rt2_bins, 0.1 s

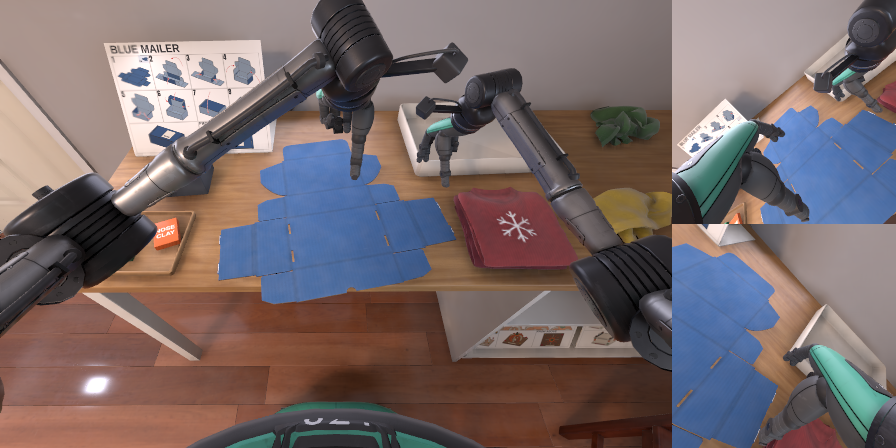R 610 -222 140, -22 -4 -97, 96 18 -23, 96, tips 15 -12 123, 24 105 124, 6 106 125, -10 40 66, -21 39 60. L 496 -29 286, 0 0 -100, -100 0 0, 96, tips 15 12 123, 24 -105 124, 6 -106 125, -10 -40 66, -21 -39 60. Base. Head 0 49. Camera 102 0 586, 62 0 -79, 0 -100 0

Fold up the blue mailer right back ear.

0 129 129 114 128 128 128 0 128 128 128 128 128 128 128 128 128 128 128 128 128 128 128 130 146 117 128 132 132 0 128 128 128 128 128 128 128 128 128 128 128 128 128 128 128 128 128 128 128 128
